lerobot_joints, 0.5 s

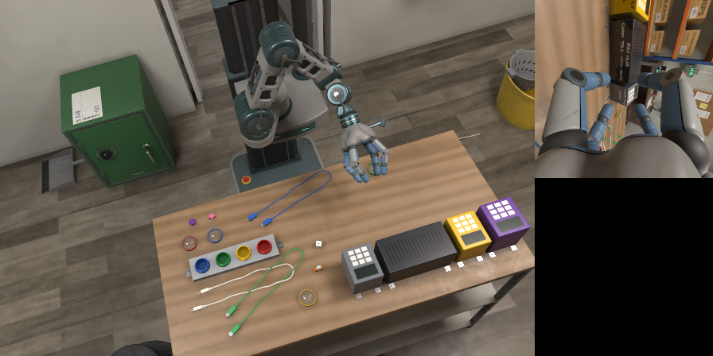R joints 28 -119 17 134 59 11 107, 487 211 966, 84 9 -54, 45 -66 60, 65, tips 0 -43 158, 41 0 157, 0 41 158, -41 0 157. Torso joints 553. Base. Camera 1169 -155 2186, -53 4 -84, 26 96 -12
{"j1.pos": 28.2, "j2.pos": -118.6, "j3.pos": 16.7, "j4.pos": 133.7, "j5.pos": 58.8, "j6.pos": 10.9, "j7.pos": 106.8, "grip.pos": 40, "thumb_x.pos": 0.0, "thumb_y.pos": -42.8, "thumb_z.pos": 157.8, "index_x.pos": 41.1, "index_y.pos": 0.0, "index_z.pos": 157.5, "middle_x.pos": 0.0, "middle_y.pos": 41.1, "middle_z.pos": 157.6, "ring_x.pos": -41.1, "ring_y.pos": 0.0, "ring_z.pos": 157.4, "t1.pos": 553.4, "forward.pos": 0.0, "left.pos": 0.0, "turn_left.pos": 0.0}

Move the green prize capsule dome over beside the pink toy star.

{"j1.pos": 15.0, "j2.pos": -116.7, "j3.pos": 30.4, "j4.pos": 115.8, "j5.pos": 66.5, "j6.pos": 36.1, "j7.pos": 116.6, "grip.pos": 61, "thumb_x.pos": 0.0, "thumb_y.pos": -58.7, "thumb_z.pos": 157.6, "index_x.pos": 59.0, "index_y.pos": 0.0, "index_z.pos": 157.3, "middle_x.pos": 0.0, "middle_y.pos": 58.9, "middle_z.pos": 157.4, "ring_x.pos": -59.0, "ring_y.pos": 0.0, "ring_z.pos": 157.2, "t1.pos": 553.4, "forward.pos": 0.0, "left.pos": 0.0, "turn_left.pos": 0.0}
